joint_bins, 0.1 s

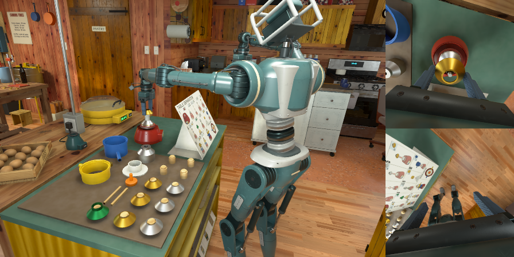R joints 120 37 -93 106 -63 98 -110, 395 -131 376, 0 0 -100, 0 -100 0, 110. L joints 92 41 -101 52 -83 84 50, 595 381 175, 0 0 -100, 64 -77 0, 67. Torso joints 482. Base. Camera -599 882 566, 77 -53 -36, -56 -83 3

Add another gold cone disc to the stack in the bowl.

128 128 128 128 128 128 128 255 125 127 128 127 128 125 128 133 128 128 128 128
